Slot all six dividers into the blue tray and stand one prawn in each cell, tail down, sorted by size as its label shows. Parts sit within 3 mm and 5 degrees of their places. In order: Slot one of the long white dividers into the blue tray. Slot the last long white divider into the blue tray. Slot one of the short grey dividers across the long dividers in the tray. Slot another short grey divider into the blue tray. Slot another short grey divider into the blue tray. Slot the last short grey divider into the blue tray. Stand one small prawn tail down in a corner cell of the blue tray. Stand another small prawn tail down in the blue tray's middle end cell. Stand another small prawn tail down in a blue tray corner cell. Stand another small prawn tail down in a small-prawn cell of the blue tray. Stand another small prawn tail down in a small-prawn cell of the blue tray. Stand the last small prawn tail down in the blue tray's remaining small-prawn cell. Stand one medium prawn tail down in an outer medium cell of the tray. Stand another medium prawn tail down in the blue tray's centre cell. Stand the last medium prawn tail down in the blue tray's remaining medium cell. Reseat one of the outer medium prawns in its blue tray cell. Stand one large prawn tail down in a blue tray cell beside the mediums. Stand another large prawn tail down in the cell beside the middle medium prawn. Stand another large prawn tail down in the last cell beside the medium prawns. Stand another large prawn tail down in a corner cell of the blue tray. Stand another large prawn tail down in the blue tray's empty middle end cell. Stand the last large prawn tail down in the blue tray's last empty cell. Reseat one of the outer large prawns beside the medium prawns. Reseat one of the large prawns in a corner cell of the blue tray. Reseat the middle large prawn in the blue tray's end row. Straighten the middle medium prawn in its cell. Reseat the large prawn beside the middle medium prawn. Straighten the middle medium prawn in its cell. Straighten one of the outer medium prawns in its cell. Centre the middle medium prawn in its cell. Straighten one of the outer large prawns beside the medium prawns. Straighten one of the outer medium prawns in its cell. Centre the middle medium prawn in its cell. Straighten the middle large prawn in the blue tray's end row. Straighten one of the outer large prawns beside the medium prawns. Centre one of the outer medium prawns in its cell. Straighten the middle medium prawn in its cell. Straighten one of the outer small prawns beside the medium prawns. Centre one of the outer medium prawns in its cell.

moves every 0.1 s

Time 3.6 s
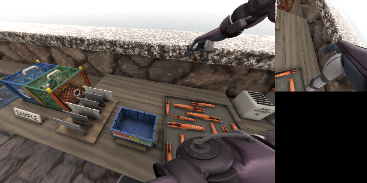C544 R562543343500600500449500586080t513489603i520589604m505590605r491534557l482532554e599518265 E469544

Rl501500496
R497503501500499500500t500509501i500488501m500491500r500500499l501500497
R493510502500496500500t500512501i500485501m500488500
R487521505500491500500t500514501i500487500m500488500
R479537508500485500500t500512500i500489500m500488500
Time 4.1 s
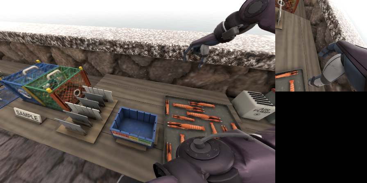C544 R559548344500600500442500582059t513503605i520573605m505577605r491534556l482532550e600520267 E469544

R472550511500481500500t500512500i500488500m500488500
R468557512500478500500t500513500i500488500m500488500
R464558512500478500500t500511500i500488500m500488500
R460555512500481500500t500510500i500495500m500488500
R453548512500489500500t500509500i500494500m500495500
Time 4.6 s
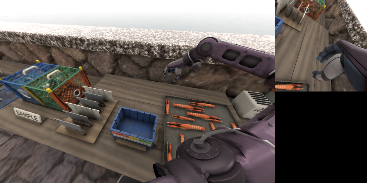C544 R542576350500600500418500558024t513520605i520557606m505557606r491534556l482532550e601535283 E469544

R444536510500499499500t500504500m500495500
R437525509500509499500t500501499i500498499m500498499
R435514508500517500500t501512496i499493498m500492497r500500498l500501499e460578555
R436507509501522501500t500504499i500498499m500498499r500500499l500501500e450561551
R437502508501522501500t501513496i499494498m500495498r500500498l500500499e451524544
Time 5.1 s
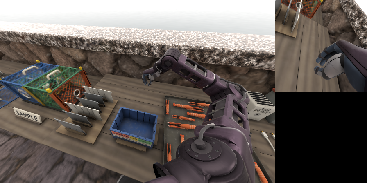C544 R512586354500600499432501574009t513530603i519551604m505552604r492534555l482533550e586565307 E469544

R441502506501520500500t502519493i499490497m499491497r500500497l500500498e458492536
R443503505501520500500t502518492e460473532
R442503505501520500500t499487505i501507503m500506503r500500502l500500501
R439504506500522500500t499485505i501507502r500501503
R435505506500523500500r500500503e435454524
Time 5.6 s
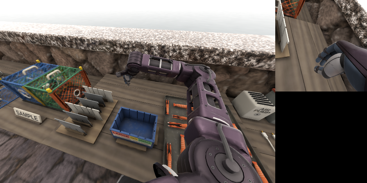C544 R483587358500600499462501592011t513529604i520552605m505552605r492534555l482533549e562555325 E469544

R433504507501524500500r500500501e424453517
R431504507501524500500e417458508
R431505506500524500500e411467498
R431505506500525501500t500499500e406473487
R433506506500524501500e406484477
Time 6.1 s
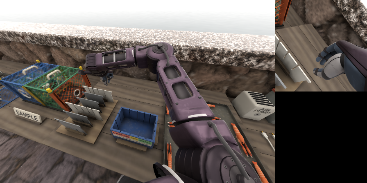C544 R450590362501600499503501600015t513525604i520553605m505554605r492534555l482533550e520535327 E469544

R438507506501522501500e412502471
R445509504501518501500e422520469
R462515501500513501500
R479518499500507501500
R493514499
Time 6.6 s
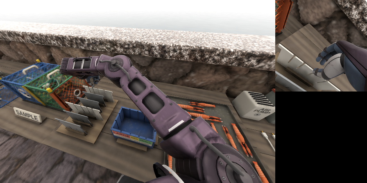C544 R430595364500600500526500597016t513525604i520553605m505554605r492534555l482533550e488542315 E469544

R498506499500501500500
hold
hold
hold
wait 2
R501500498
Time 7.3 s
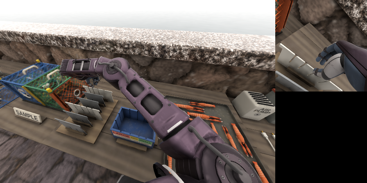C544 R430596364500600500526500596016t513525604i520553605m505554605r492534555l482533550e486543314 E469544

hold
hold
hold
R499505498
R499512498
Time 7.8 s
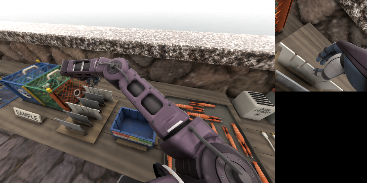C544 R430598364500600500526500596016t513525604i520553605m505554605r492534555l482533550e486543314 E469544

R499519498
R500522499
R500521498
R500516498e500515502
R500509498
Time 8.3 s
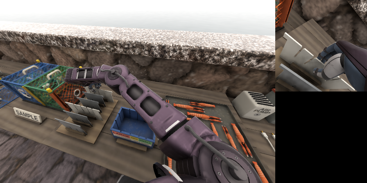C544 R430607364500600500526500596016t513525604i520553605m505554605r492534555l482533550e486550315 E469544

hold
hold
Rt500504500i500495500m500495500
hold
Rt500504500i500495500m500495500
Rt500504500i500495500m500495500
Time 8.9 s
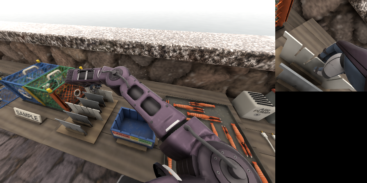C544 R430608364500600500526500596007t513529604i520549605m505549605r492534555l482533550e486551315 E469544

Rt500504500i500495500m500495500
Rt500504500i500494500m500495500
Rt500504500m500496500
Rt501515494i498493496m499493496r500500499
Rt504530483i495486492m499486490r500500497l501500498
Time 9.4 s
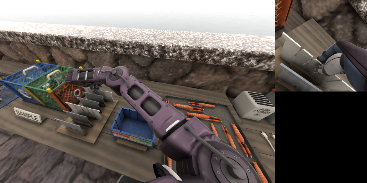C544 R430608364500600500526500596000t513532605i521543606m505544606r492534555l482533550e486551315 E469544

Rt507540472i494480488m498481486
Rt506538473i493481489l501500498
Rt506538473i492481489r500500498l500500498
Rt506537474i494479488m498481487r500500498
Ri494479488r500500498l500500498
R499498499
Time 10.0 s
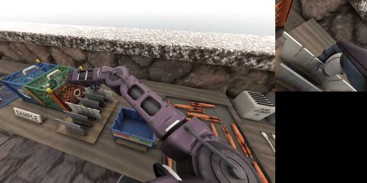C544 R430608364500600500526500596000t513534603i520543605m505543605r492533551l482533546e486551315 E469544

Rr500500498l500501498
hold
R500499498
Rr500501499l500501499
hold
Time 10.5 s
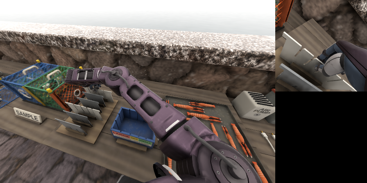C544 R429608364500600500526500596000t513534603i520543605m505543605r492534549l482534544e486551315 E469544

R500494498
R500486498r500501499
R500473499
R500461499499500500500
R500448498
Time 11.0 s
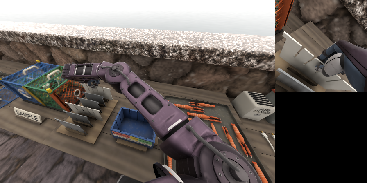C544 R429599364500600500526500596000t513534603i520543605m505543605r492535548l482535543e487546315 E469544

R500438498r499501499l500500499
R505441495500494500500e508451491
R513455490501484501500e532450504
R522472485501475500500e553456514
R528486481500468501500e562467518
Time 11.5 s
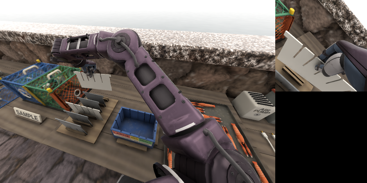C544 R434575361500600501508499600000t513535603i520544605m505543605r491536547l481535543e497523314 E469544

R529495478500464501500e565478517
R530500476500462501500e566487515
R530501475501461501500
R530500476501462500500
R529500476501462500500
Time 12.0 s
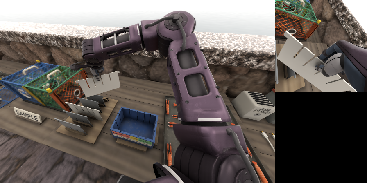C544 R448574350498600501448498585000t513535603i520544605m505543605r491536547l481535543e528517321 E469544

R529500477501462500500
R529501477500462501500e552515502
R530501477500462501500
R530500477501462501500
R530500477501461501500
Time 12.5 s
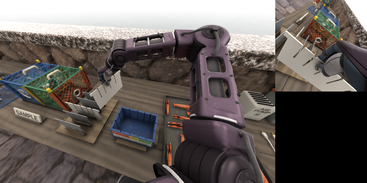C544 R463574339496600501407496537000t513535603i520544605m505543605r491536547l481535543e553525322 E469544

R530501478500461501500
R529501478499462500500
R529501478499462500500
R529501478499461501500e515517498
R530501478499461501500
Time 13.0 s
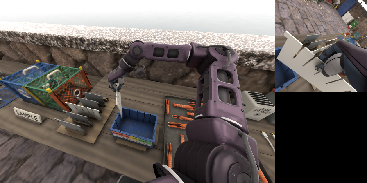C544 R478575328495600498404495472000t513535603i520544605m505543605r491536547l481535543e565536321 E469544

R530500478499462501500
R530500478499461500500
R529501478499461500500
R528501479499462500500e501498499
R526501480499466500500e501478494
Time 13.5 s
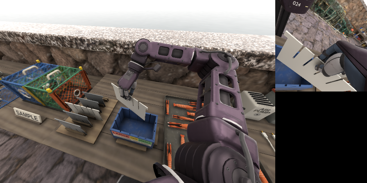C544 R492575317496600494440493420000t513535603i520544605m505543605r491536547l481535543e568540320 E469544

R523500482499469500500e497460490
R518500485499475500500e494455488
R513500490500483500500e493462488
R507500495500491500500e496478492
hold
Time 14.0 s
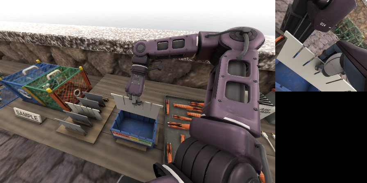C544 R501575311497600492473492404000t513535603i520544605m505543605r491536547l481535543e566523315 E469544

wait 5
R499500499
Rt506536476i494478487
hold
hold
R499504499
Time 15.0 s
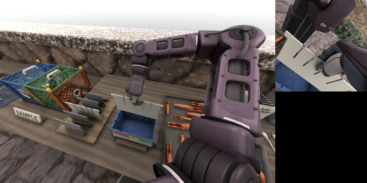C544 R501575311498600492474492404000t513535603i520544605m505543605r491536547l481535543e566522315 E469544

R499510499499499500500e500510505
R500515499498498500500e500515507
R500517500497498500500
R500515500
R499511499
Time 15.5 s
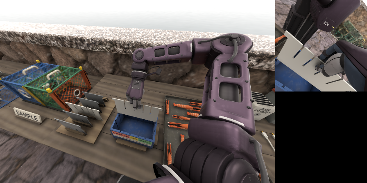C544 R501582311498599489476488404000t513535603i520544605m505543605r491536547l481535543e565528318 E469544

hold
hold
R500500499
hold
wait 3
R500501499
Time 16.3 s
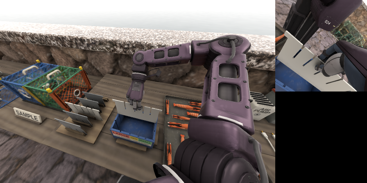C544 R501584311498599489476489404000t513535603i520544605m505543605r491536547l481535543e565528318 E469544

R500502499
R499503499
R499504499
R499504499
R500504499
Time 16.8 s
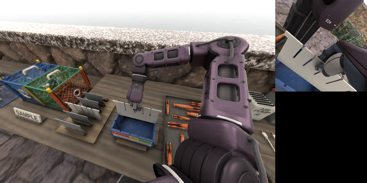C544 R501586311498599489476489404000t513535603i520544605m505543605r491536547l481535543e565529319 E469544

R500503499
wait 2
R499499499
hold
R499503499
R499509499e501509503
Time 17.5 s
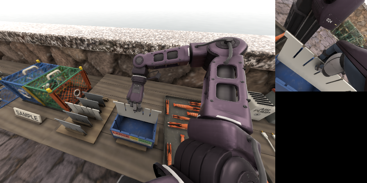C544 R501587311498599489476489404000t513535603i520544605m505543605r491536547l481535543e565530319 E469544

R500519499e499514505
R500528499
R500533499
R499535499
R499532499e497521506
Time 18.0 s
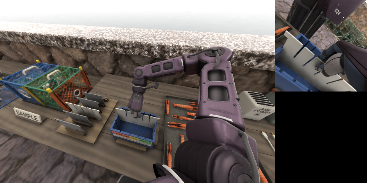C544 R501602311498599488476488404000t513535603i520544605m505543605r491536547l481535543e564537322 E469544

R500525499
R500518499
R500513499
R499508499t503520490i497488494m499489494
Rt501500500i500499500m500499500
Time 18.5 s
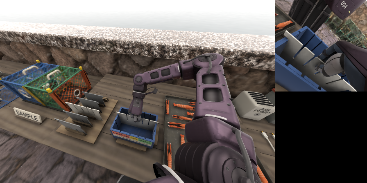C544 R501609311498599489476488404000t513534603i521544605m505543605r491536547l481535543e563543323 E469544

Rt500498500i500502500m500502500
Rt500497500i499504500m500504500
Rt500493500i501509500m500509500r500500501l500500501
Rt500492501i500509500m500509500r501497503l501498504
Rt500495501i500505500m500505500r500498505l500499503
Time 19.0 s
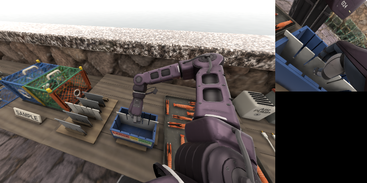C544 R501610311498599489476489404015t513525604i521553605m505553605r492534549l482534545e563543323 E469544

Rr500499503l501499505
Rr500500502
Rr500500502l501499503
hold
Rr500500502l500500501
Rr500500502
R499498499
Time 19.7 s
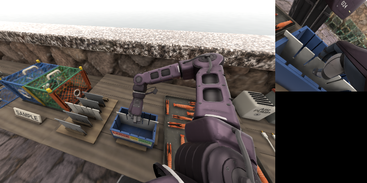C544 R501610311498599489476489404016t513524605i520554605m505553605r492533554l482533550e563543323 E469544

R500493499r500500501
R500486499
R499475499
R499467499e505486495
R499469499
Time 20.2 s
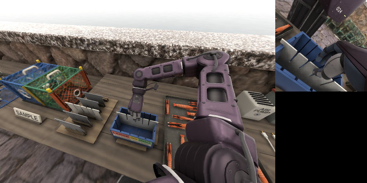C544 R501601311498599489476489404016t513524605i520554605m505553605r492533555l482533550e565540322 E469544

R500478499
R500490499
R499496499
hold
hold
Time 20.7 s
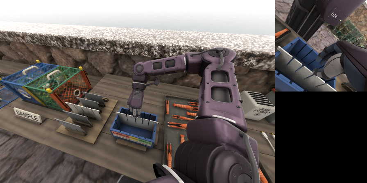C544 R501595311498599489476489404016t513524605i520554605m505553605r492533555l482533550e565537321 E469544

hold
R500500499 B500503497
B498511486
B496523471
B495536457
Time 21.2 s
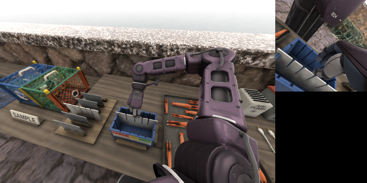C544 R501596310498599488476488404016t513524605i520554605m505553605r492533555l482533550e564537320 E469544

B495547445
B494555435
B494560427
B494563423
B494563423
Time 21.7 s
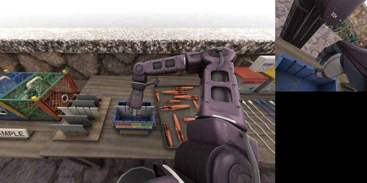C544 R501595310498599489476489404016t513524605i520554605m505553605r492533555l482533550e565537321 E469544

B494559428
B494553435
B495546445
B495536457
B497524471
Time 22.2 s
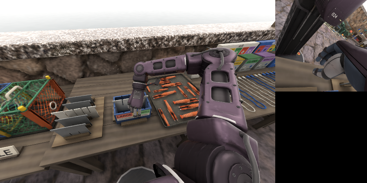C544 R502595311498599489476489404016t513524605i520554605m505553605r492533555l482533550e566538322 E469544

B498511485
hold
hold
hold
hold
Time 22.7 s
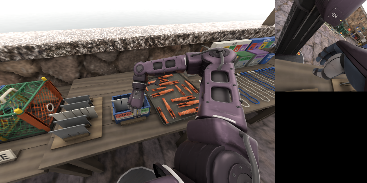C544 R501595311498599489476488404016t513524605i520554605m505553605r492533555l482533550e565538321 E469544

hold
hold
hold
R494500500500505500500
R486500500500512499500
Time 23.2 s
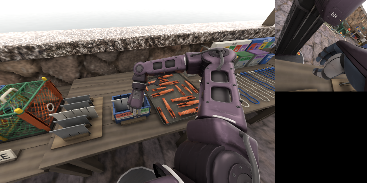C544 R501595311498599489474489404016t513524605i520554605m505553605r492533555l482533550e565538321 E469544

R476500501501520499500
R469500502501527499500e499508502
R463500503501532499500e499510503
R460500504501536499500e495503503
R457500504502537499500e490492503
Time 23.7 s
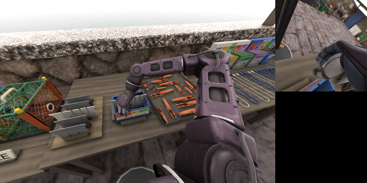C544 R486596312496600492434491425016t513524605i520554605m505553605r492533555l482533550e563539322 E469544

R457500503502537499500e485487503
R457500504502537499500e480482503
R458500504502537500500e474477502
R463499503501532500500e469469499
R469499501501527500500e462460494
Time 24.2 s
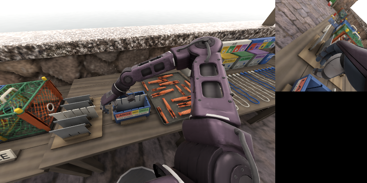C544 R465596315495600497403494476016t513525605i520554605m505553605r492533555l482533550e551529324 E469544

R473499501501524500500e459458490
R473500501501524499500e465477495
R471500501500525499500e474505505
R467500504500529500500e474519510
R462499506500533500500
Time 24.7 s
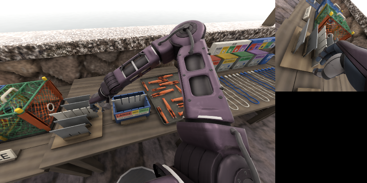C544 R452596316496600500402496519016t513525605i520554605m505553605r492533555l482533550e535522324 E469544

R459499505499536500500
R457499503499538499500
R457500503500538499500
R457500504500537499500e438501482
R458501504499537499500e439502477
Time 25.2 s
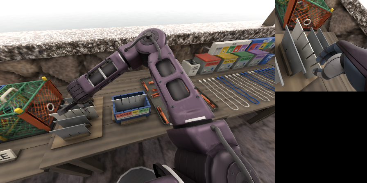C544 R431596319498600501431498573016t513525605i520554605m505553605r492533555l482533550e508525321 E469544

R461500503499535499500
R465500502500531499500
R473500501500524499500e463516482
R482499501500516499500e475517489
R491500500500508500500e489512496
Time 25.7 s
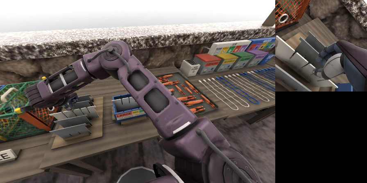C544 R416596321500600500472500596016t513525605i520554605m505553605r492533555l482533550e487531311 E469544

hold
hold
hold
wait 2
R501499500
hold
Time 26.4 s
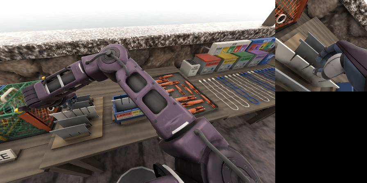C544 R415597321500600500474500597016t513525605i520554605m505553605r492533555l482533550e486532311 E469544

hold
hold
R500506499500501500500e499510503
R499513499e498519505
R499520500e498524506
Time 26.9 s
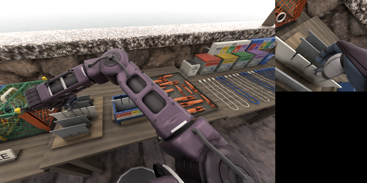C544 R415600321500600500475500597016t513525605i520554605m505553605r492533555l482533550e486536312 E469544

R499522500e500525506
R500521499e498523504
R500517499e500518503
R500509499e500512502
Re500505501
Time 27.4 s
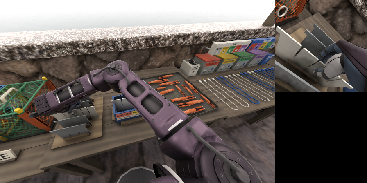C544 R415608321500600500475500597016t513525605i520554605m505553605r492533555l482533550e485546314 E469544

hold
Rt500506500i500495500m500495500
hold
Rt500506500i500494500m500495500
Rt500505500i500494500m500495500
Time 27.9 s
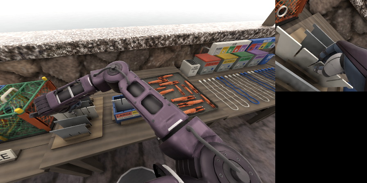C544 R415608321500600500475500597004t513531605i520548606m505548605r492533555l482533550e485546314 E469544

Rt499505500i500494500m500495500
Rt499505500i499495500m500495500
Rt501509496i498495498m500497498
Rt503526487i496488494m499490493r500501498l500500498
Rt506538474i495481489m498483488r500500497l501500498
